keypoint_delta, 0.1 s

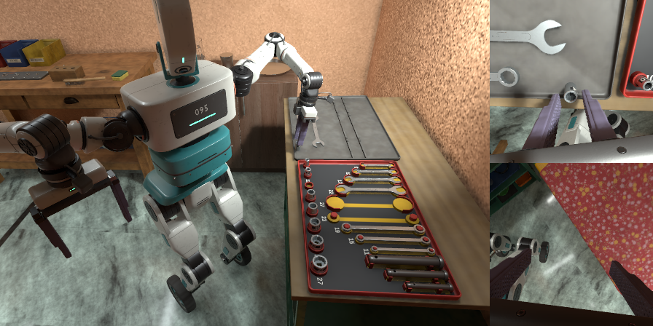R -359 529 433, 0 100 0, -74 0 -68, 128. L 187 730 1052, -14 99 -2, 12 0 -99, 36. Base. Camera 787, -3 63 78, 100 5 0

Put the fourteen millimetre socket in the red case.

L500513500
